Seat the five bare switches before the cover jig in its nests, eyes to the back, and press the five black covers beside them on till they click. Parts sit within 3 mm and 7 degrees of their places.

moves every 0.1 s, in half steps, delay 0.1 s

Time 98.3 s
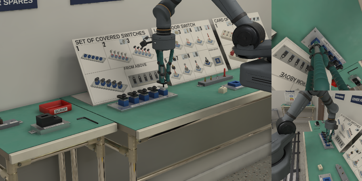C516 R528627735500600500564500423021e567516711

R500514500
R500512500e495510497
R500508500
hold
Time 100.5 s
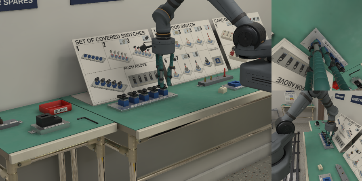C516 R527631735500600500564500423033e566519711

R503462497500500500540
R511436488500500500540
R517418480500500500540
R523410474499500498540
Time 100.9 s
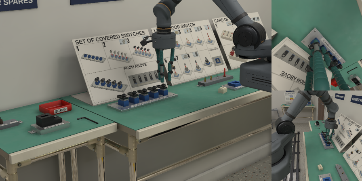C516 R528623735500600500564500423033e570515708

R524414471499500498540
R519438475497500499540
R513466483497500499540
R506486492499500498540
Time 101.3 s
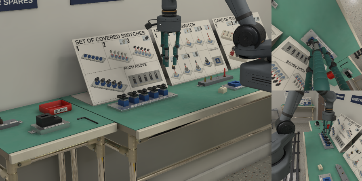C516 R534604728499600500564500423044e581506701

R501496497499500498537
hold
hold
R500500500
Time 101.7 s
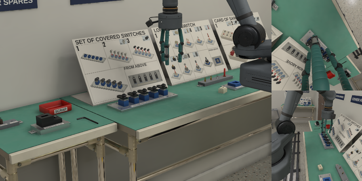C516 R534603728500600500564500423075e581506700

hold
hold
hold
hold
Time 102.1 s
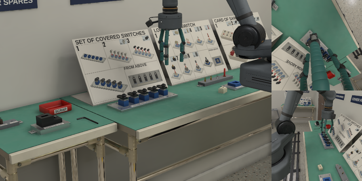C516 R534603728500600500564500423085e581506700

hold
hold
hold
hold
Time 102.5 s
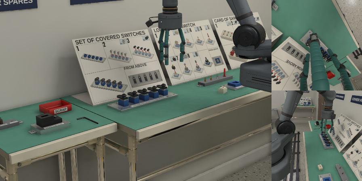C516 R534603728500600500564500423085e581506700

hold
hold
hold
hold
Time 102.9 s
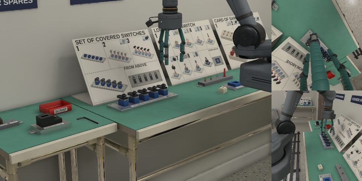C516 R534603728500600500564500423085e581506700

done
